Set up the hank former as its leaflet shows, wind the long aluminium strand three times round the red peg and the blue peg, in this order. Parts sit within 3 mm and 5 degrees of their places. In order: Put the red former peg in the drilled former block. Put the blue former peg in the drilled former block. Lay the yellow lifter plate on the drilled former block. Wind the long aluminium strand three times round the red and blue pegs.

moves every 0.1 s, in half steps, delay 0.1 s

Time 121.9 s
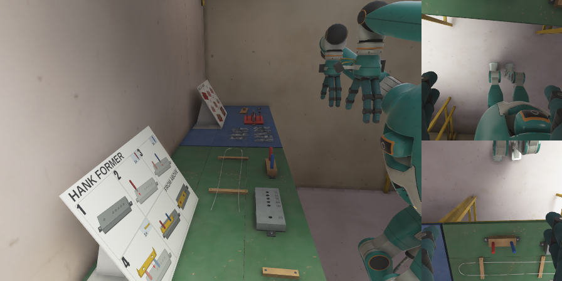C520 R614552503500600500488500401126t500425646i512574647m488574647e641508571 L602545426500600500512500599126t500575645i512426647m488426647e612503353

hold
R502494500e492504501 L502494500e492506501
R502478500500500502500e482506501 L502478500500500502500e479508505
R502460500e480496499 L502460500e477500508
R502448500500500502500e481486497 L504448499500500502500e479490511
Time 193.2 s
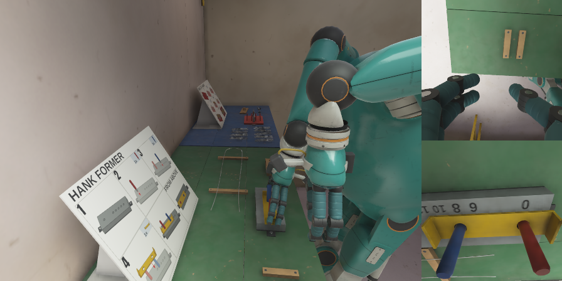C520 R542614419475597504485500401126t500404631i512595634m488595633e587501455 L544574344500600500515500599031t500527646i512478647m488478647e614498327

Lt500497500i500501500m500501500
Lt500489498i500506499m500506499
Lt500501502i500495502m500495502
R500488498 Lt500501501i500496501m500496501
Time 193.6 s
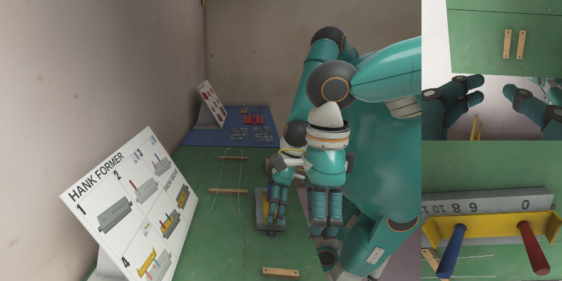C520 R542614419475597504485500401126t500404631i512595634m488595633e587501455 L544574344500600500515500599019t500520644i512484646m488484646e614498327

R500466498
R500440500
R500418500
R500412514502494498500
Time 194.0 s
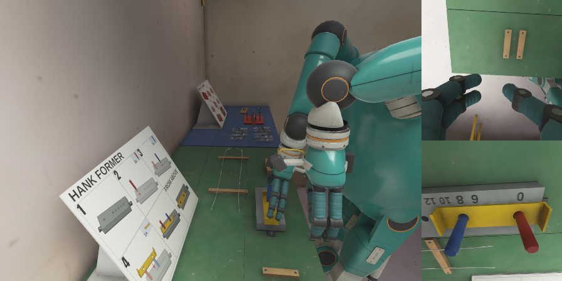C520 R542607419474597504485500401126t500404631i512595634m488595633e588495457 L544574344500600500515500599026t500522645i512479647m488479647e614498327

R498418539501482496500
R496442565503472495500
R495474588505466495500
R493494600505464493500
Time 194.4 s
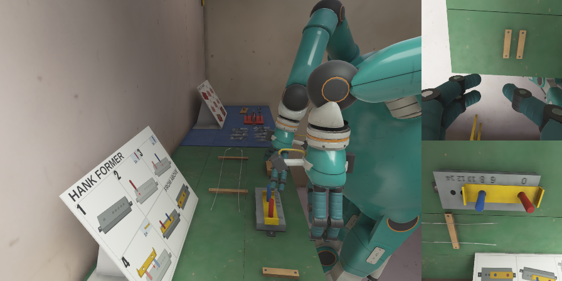C520 R542590427476597502498501400126t500404631i512595634m488595633e588480467 L544574344500600500515500599026t500522645i512479647m488479647e614498327

R493500602505464493500
R493500604505464495500
R495500604505464495500
R493502604505464493500
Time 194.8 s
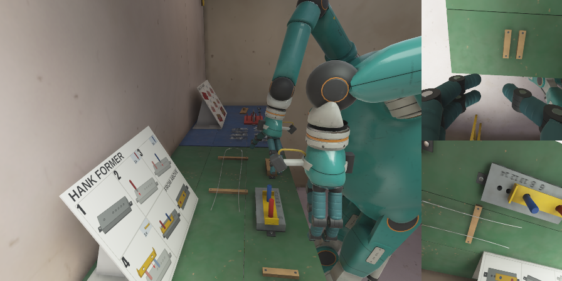C520 R540590449479598499526504403126t500404631i512595634m488595633e582472483 L544574344500600500515500599026t500522645i512479647m488479647e614498327

R493502602505464493500e467492602
R493500602505464493500e471498603
R493500602505464495500e479500606
R493500602503464495500e486506607 L500502512500502500500
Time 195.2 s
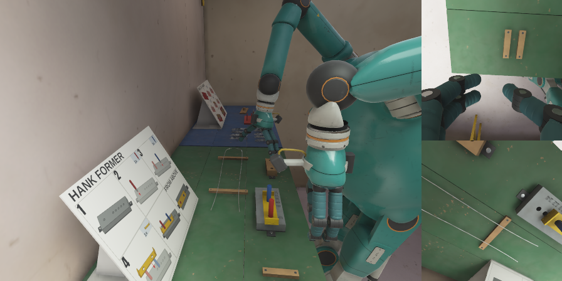C520 R539590472485599497552505415126t500404631i512595634m488595633e575469505 L544574344500600500515500599026t500522645i512479647m488479647e614498327

R495502602505464493500e490514621 L497504531500508500500
R495502602505462493500e493532643 L492508556500514500500
R491498602505462495500e505546655 L489508578500518500500
R493502602505464495500e517558651 L490512593500520500500
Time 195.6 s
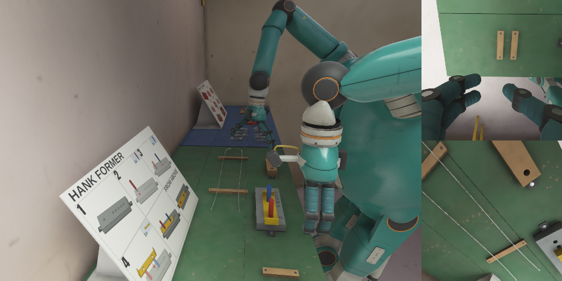C520 R538590495490599496574505433126t500404631i512595634m488595633e573473533 L543575351500600500520500598026t500522645i512479647m488479647e612499326

R493500602503464495500e531562637 L490510598500522500500
R493502602505464493500e539564624 L491512600500524500500
R491502602505464495500e543554597 L489512601500524500500
R491500604505462495500 L487510603500524500500
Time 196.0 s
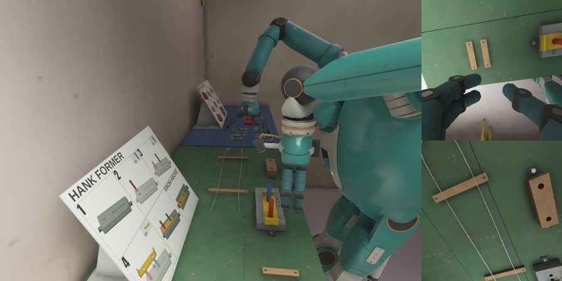C520 R537591517495600497590503456126t500404631i512595634m488595633e578486563 L541577372500600500536500593026t500522645i512479647m488479647e598504326

R493500600505462495500 L489514601502522500500
R494510594503470495500 L489514601502522500500
R495526586503480495500 L489512601500524500500
R495542563502488498500e510538527 L488512597500522500500
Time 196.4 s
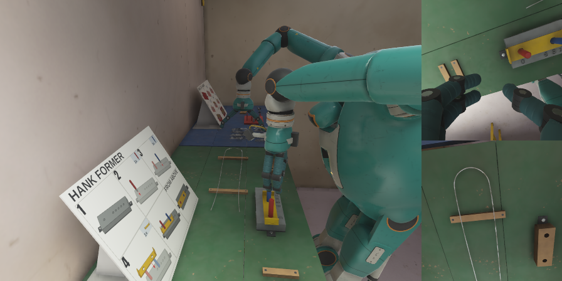C520 R535591540499600499598501481126t500404631i512595634m488595633e587493577 L538580394500600500552500585026t500522645i512479647m488479647e578512332

R497550537e501538518 L489510589502520500500e421524554
R500548516 L493510574500518500500
R499536504 L493506562500514502500
R500524500 L496504541502510500500
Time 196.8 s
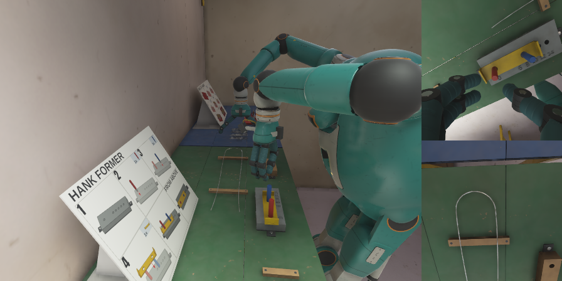C520 R535601550500600500599500487126t500404631i512595634m488595633e588500581 L536582414500600499565500576026t500522645i512479647m488479647e560518343

L499502518
R500502498
hold
hold
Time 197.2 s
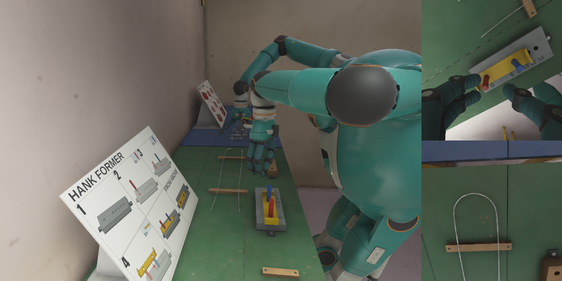C520 R535604550500600500599500486126t500404631i512595634m488595633e586502580 L536583419500600500568500573026t500522645i512479647m488479647e556520347

hold
Rt500504504i500497503m500497503
Rt500506506i500495504
Rt500511508i500491506m500491506
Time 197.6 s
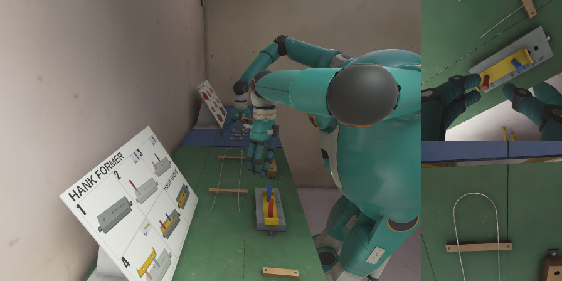C520 R535605550500600500599500486126t500406632i512594634m488594634e586502580 L536583419500600500568500573026t500522645i512479647m488479647e556520347

Rt500509506i500491505m500491505
Rt500511507i500491505m500491505
Rt500511507i500491505m500491505
Rt500512506i500490504m500490504
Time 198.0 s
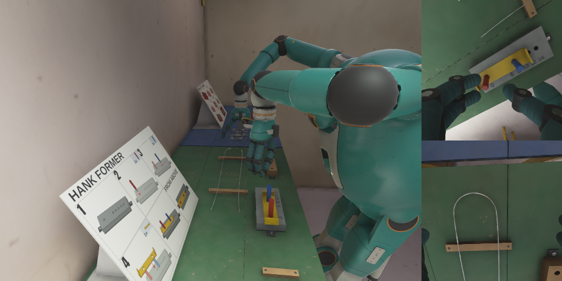C520 R535604550500600500599500486126t500417641i512584641m488585640e586502580 L536583419500600500568500573026t500522645i512479647m488479647e556520347

Rt500512506i500490504m500490504
Rt500512505i500490504m500490504
Rt500512505i500490504m500490504
Rt500512504i500490503m500490503
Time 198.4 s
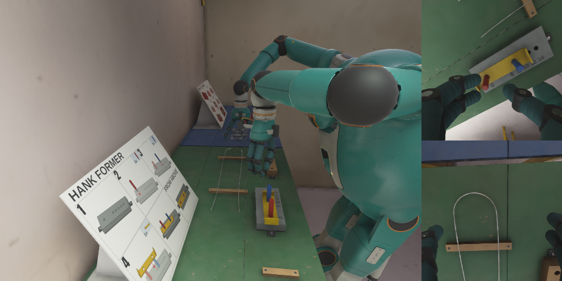C520 R535604550500600500599500486121t500433649i512571646m488572645e586502580 L536583419500600500568500573026t500522645i512479647m488479647e556520347

Rt500510503i500490503m500490503
Rt500508502i500490503m500490503 L498500502
Rt500506501i500490502m500490502 L492504517500508500500
Rt500505501i500490502m500490502 L484506539500516500500
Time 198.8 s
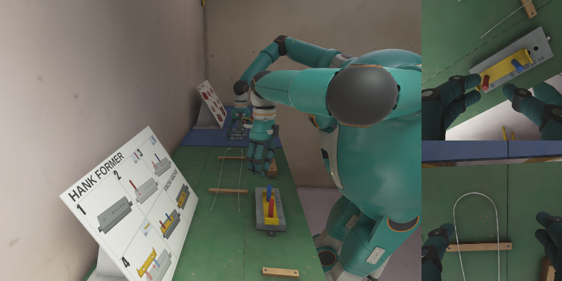C520 R535604549500600500599500486101t500443652i512561649m488562648e586502580 L535583420500600500569500573026t500522645i512479647m488479647e556520347

Rt500505501i500490502m500490502 L475508560500522500500
Rt500505500i500490501m500490501 L469510573500528500500
Ri500490501m500490501 L466514582500532500500
Rt500503500i500490501m500490501 L465514588500534502500
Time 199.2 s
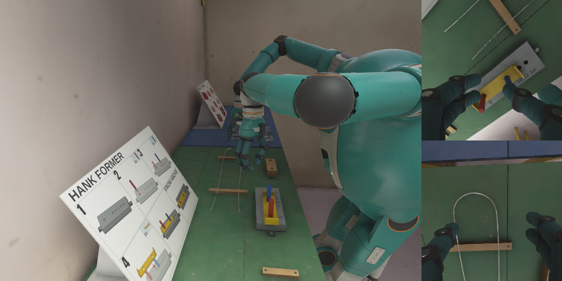C520 R535605550500600500599500486083t500449652i512550651m488550650e586502580 L529585433501600500581499559026t500522645i512479647m488479647e547524358

Rt500504500i500490500m500490500 L465512590500536502500
Rt500505500i500490500m500490500 L463512588500534502500e469508588
Ri500490500m500490500 L462512587500534500500
Rt500505499i500491499m500490499 L463512588500534500500
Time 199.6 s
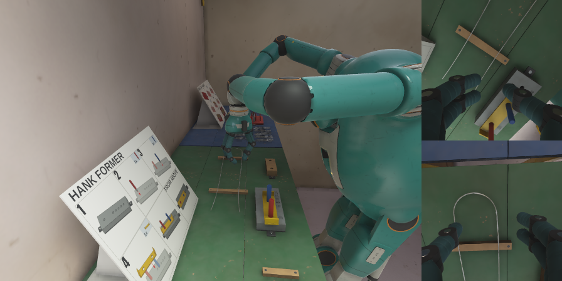C520 R535604550500600500599500486067t500454652i512538651m488539651e586502580 L521587453500600500593500535026t500522645i512479647m488479647e538527378

Rt500505499m500491499 L465514588502534502500
Rt500505499i500496499 L463512588502536502500
Rt500506499i500496499m500495499 L463514588500536502500
Rt500506499i500496499m500496499 L464520584500534502500
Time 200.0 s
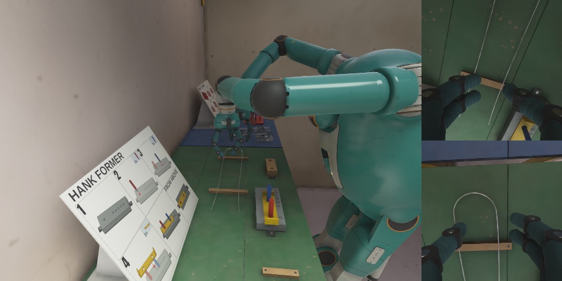C520 R535604549500600500599500486053t500460651i512531650m488529650e586502580 L513590472500600500600500509026t500522645i512479647m488479647e535530398

Rt500506499i500497499m500497499 L470532571502530502500
Rt500505499i500497499m500498499 L478544556502526500500
Rt500505498i500498498m500498498 L485550535500516502500
Rt500504498i500498498 L492548517500506502500
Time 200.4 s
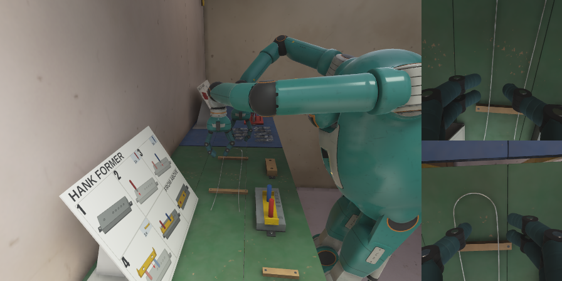C520 R535605550500600500599500486043t500466650i512527649m488526649e586502580 L507598487501600500599499488026t500522645i512479647m488479647e536533417

Rt500504498i500498498m500498498 L497540507
Rt500505498i500497499 L498528500
Rt500505498 L500514500
Rt500505497
